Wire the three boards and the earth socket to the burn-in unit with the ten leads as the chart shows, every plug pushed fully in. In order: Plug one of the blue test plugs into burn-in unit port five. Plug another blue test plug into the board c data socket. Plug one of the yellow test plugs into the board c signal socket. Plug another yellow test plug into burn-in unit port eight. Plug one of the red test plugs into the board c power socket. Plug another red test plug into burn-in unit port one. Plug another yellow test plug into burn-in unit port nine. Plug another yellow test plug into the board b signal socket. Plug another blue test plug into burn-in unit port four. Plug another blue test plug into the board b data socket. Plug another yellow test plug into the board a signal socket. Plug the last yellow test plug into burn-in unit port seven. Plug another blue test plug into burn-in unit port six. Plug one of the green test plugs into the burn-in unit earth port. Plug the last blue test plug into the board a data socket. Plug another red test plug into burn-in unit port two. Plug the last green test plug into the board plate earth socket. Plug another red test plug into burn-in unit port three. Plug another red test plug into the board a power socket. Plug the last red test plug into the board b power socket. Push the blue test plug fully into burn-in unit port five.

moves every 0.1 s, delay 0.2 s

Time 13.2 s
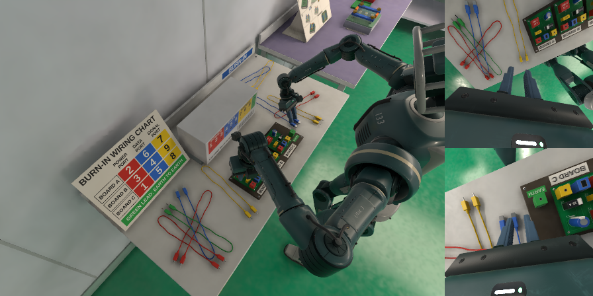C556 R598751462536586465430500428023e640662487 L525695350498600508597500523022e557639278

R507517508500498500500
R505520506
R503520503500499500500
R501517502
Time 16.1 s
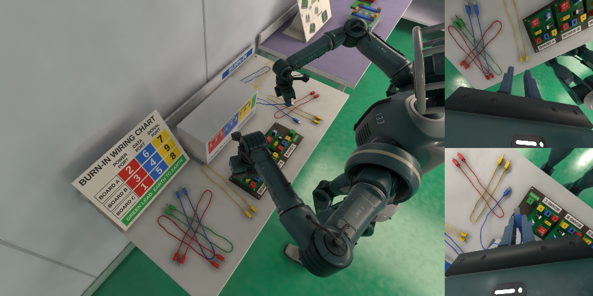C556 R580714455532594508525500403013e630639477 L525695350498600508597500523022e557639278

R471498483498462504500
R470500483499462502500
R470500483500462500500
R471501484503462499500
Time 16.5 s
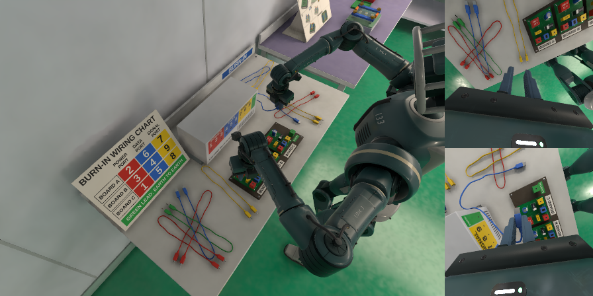C556 R568712448517597518572500431013e624639471 L525695350498600508597500523022e557640278

R471502483505461498500
R471503483507462499500
R471505484508462500500
R472508485509462501500
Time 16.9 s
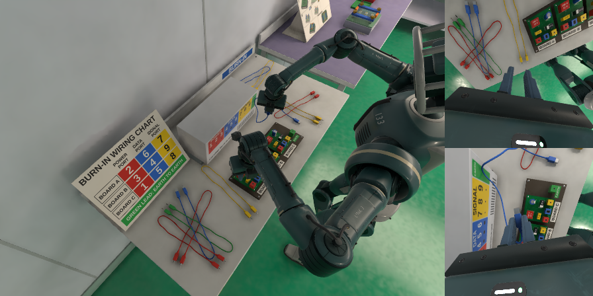C556 R555713441506596529598500480013e616641462 L525695350498600508597500523022e557640278

R472511485509463501500
R473517486509463503500
R474525487508463504500e495508492
R475535490505465504500
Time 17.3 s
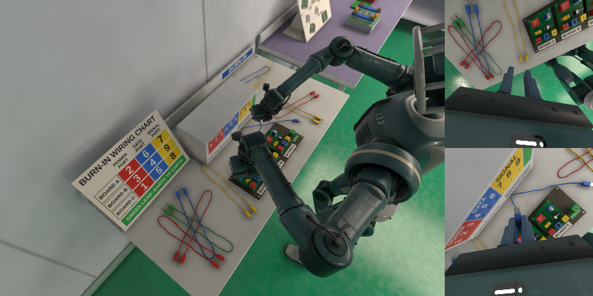C556 R543717435486591539594500534013e611643453 L525695350498600508597500523022e557640278

R475541494503469503500
R475541501502477502500
R477535507501486501500
R483524508500493501500e500527499
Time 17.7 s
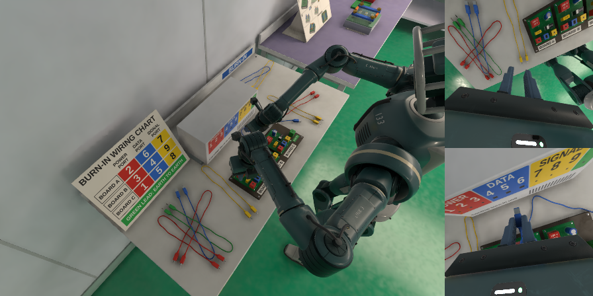C556 R533732431464587533567500574013e609650450 L525695350498600508597500523022e557640278

R490514507e502520502
R496506505e501513502
R499502503e501503501
hold
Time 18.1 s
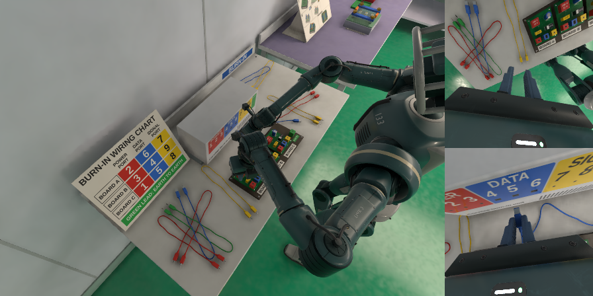C556 R526741434460587530560500580013e608661449 L525695350498600508597500523022e557640278

R500500500
hold
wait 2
R499500501
R498501503
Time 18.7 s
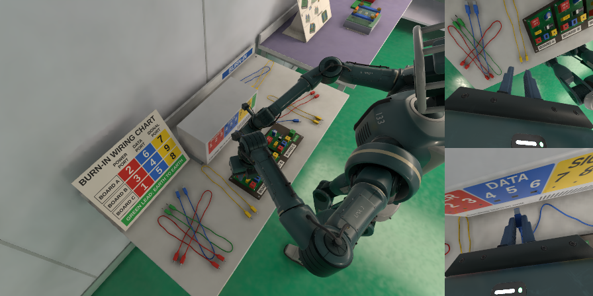C556 R526741434460587530560500580013e608662449 L525695350498600508597500523022e557639278

R497501504
R496501504499500500500
R496500504
R496500503
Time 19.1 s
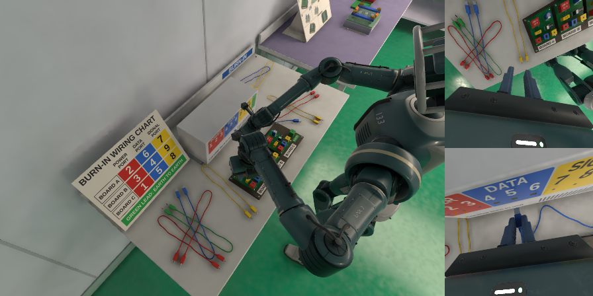C556 R525742436460587530560500580013e608662449 L525695350498600508597500523022e557639278

R495499503
R495500503
R496500503
R496500503
